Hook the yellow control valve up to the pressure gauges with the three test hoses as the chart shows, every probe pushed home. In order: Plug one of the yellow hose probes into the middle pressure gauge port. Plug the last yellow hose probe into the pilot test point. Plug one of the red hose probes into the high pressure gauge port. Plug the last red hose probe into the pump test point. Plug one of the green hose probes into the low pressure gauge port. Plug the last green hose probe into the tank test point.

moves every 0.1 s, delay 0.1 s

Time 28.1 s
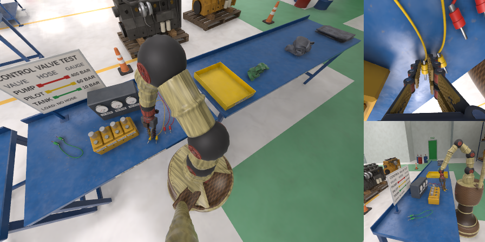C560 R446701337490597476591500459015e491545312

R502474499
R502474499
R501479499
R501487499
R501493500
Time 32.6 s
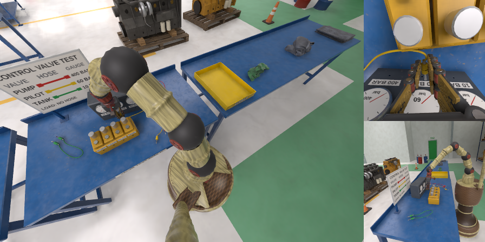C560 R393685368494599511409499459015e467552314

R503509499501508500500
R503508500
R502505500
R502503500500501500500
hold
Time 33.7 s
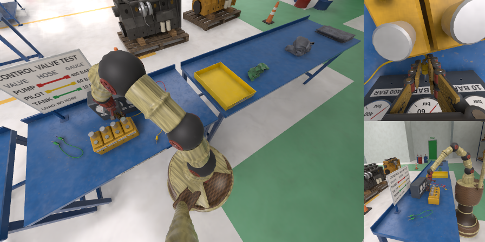C560 R393690368495598516406500466015e465554313

R500501503504500502500
R500501503
R500500504
R499500505
R499499507
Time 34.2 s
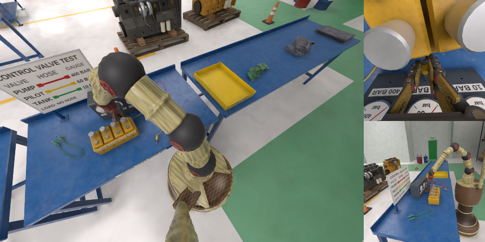C560 R392692370492597522406500466015e465555313

R498498510
R497498512
R497499511
R496499514
R495499516
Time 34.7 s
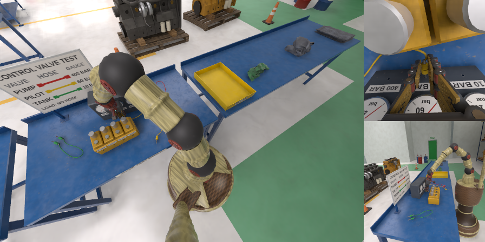C560 R391692373492597522406500465014e463556316

R495499517
R494500518
R494500516
R496500513
hold
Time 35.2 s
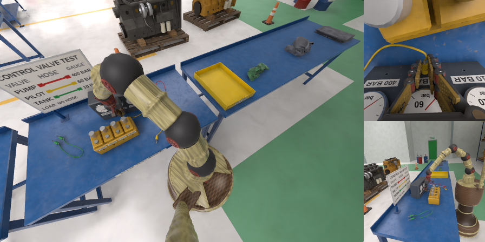C560 R389691378493598520406500465014e461558320

hold
R498501507
R499501504
R500501503
hold
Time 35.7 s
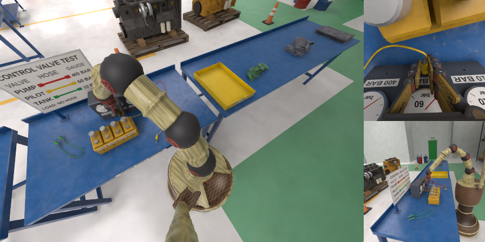C560 R389691378493598521406500465014e461558319

R500500504
hold
R500500504502501501516
hold
hold
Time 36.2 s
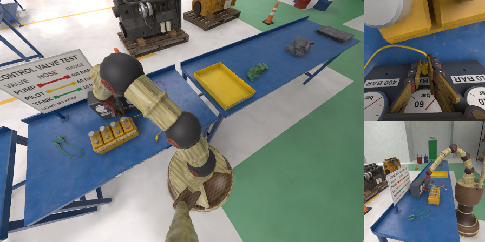C560 R389691377492597522406500465014e462558318

hold
R501500501500500500500
hold
R501496499
R502493497
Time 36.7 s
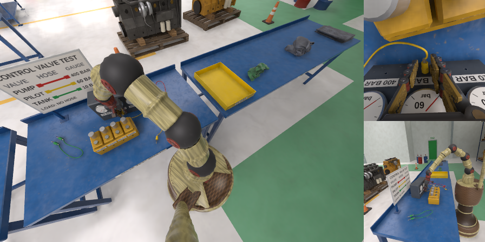C560 R389692378492597522406500466030e462558317

R503488495
R506480493500499500500
R508474491500496500500
R513472494500490501500
R517474498499484500500
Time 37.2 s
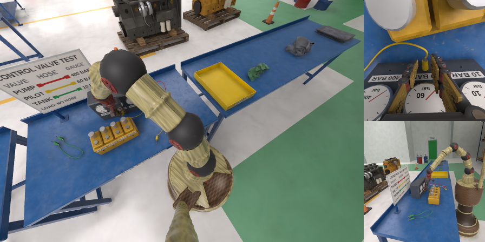C560 R391684374491597522408500462031e469551313

R519478502499481500500
R518481504499480500500
R517484504499480500500
R518484503498480500500
R518485502499480500500
